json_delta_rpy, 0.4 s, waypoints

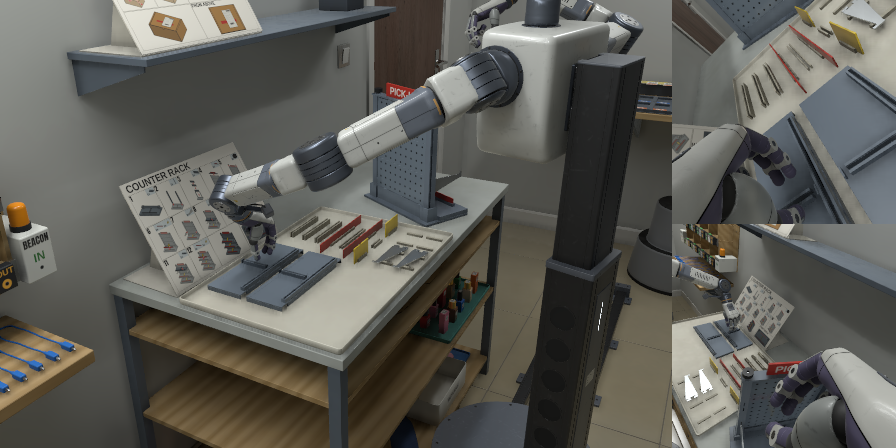R 381 -332 518, -22 35 -91, 73 68 9, 13, tips 15 33 124, 24 61 125, 7 61 125, -10 40 66, -22 39 59. L 557 395 63, 4 0 -100, -22 98 -1, 26, tips 15 -26 124, 24 -67 125, 6 -68 126, -10 -40 66, -21 -39 60. Base. Camera -597 1359 791, 62 -67 -40, -74 -67 -2

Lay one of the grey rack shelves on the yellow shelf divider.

{"right": {"thumb": {"thumb_x": -0.4, "thumb_y": -0.7, "thumb_z": 0.1}, "index": {"index_x": 0.0, "index_y": -0.1, "index_z": 0.0}, "middle": {"middle_x": 0.0, "middle_y": 0.2, "middle_z": 0.0}, "ring": {"ring_x": 0.0, "ring_y": -0.1, "ring_z": 0.0}, "little": {"little_x": 0.7, "little_y": -0.6, "little_z": -0.8}}, "left": {"position": {"x": -0.1, "y": -0.9, "z": -31.0}, "rotation": {"roll": 0.3, "pitch": 0.4, "yaw": 0.0}, "thumb": {"thumb_x": 0.2, "thumb_y": 0.0, "thumb_z": 0.1}, "index": {"index_x": 0.1, "index_y": 0.0, "index_z": 0.7}, "middle": {"middle_x": 0.0, "middle_y": 0.6, "middle_z": -0.5}, "ring": {"ring_x": -0.1, "ring_y": -0.1, "ring_z": 0.1}, "little": {"little_x": 0.6, "little_y": -0.1, "little_z": -0.5}}}
